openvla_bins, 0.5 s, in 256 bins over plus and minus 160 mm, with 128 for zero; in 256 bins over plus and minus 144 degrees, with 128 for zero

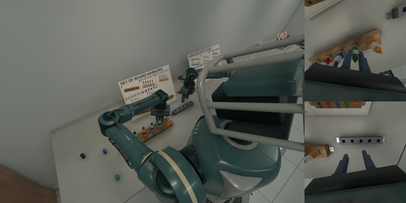R 232 -18 964, -1 70 72, 70 -51 50, 42. L 47 120 875, 0 70 71, 100 3 -3, 21. Base. Camera 811, 0 -71 -71

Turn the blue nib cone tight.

128 128 128 128 128 128 97 129 128 128 128 165 165 44 128 128 128
